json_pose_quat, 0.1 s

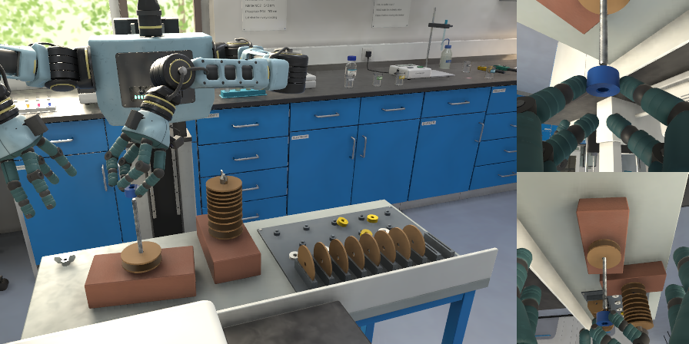R 522 -232 224, 7 37 -93, -99 17 0, 112, tips 19 -66 131, 19 66 131, -19 66 131, -19 -66 131. L 550 -106 227, 38 -48 -79, 79 61 0, 23, tips 18 19 131, 19 -19 131, -19 -11 129, -19 11 129. Base. Camera 1255 -88 534, -87 28 -39, 31 95 0
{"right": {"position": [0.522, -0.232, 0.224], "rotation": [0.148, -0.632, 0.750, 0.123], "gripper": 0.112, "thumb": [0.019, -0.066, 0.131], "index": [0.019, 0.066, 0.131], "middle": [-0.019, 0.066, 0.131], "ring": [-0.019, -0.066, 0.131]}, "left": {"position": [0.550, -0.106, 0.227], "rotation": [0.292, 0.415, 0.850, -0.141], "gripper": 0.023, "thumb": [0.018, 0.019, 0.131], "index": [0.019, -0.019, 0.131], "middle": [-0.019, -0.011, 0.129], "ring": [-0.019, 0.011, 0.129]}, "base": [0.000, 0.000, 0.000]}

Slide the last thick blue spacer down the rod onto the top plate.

{"right": {"rotation": [0.148, -0.632, 0.750, 0.122]}, "left": {"position": [0.551, -0.106, 0.221], "gripper": 0.007, "thumb": [0.018, 0.015, 0.130], "index": [0.019, -0.012, 0.129], "middle": [-0.019, -0.012, 0.130], "ring": [-0.019, 0.012, 0.130]}}
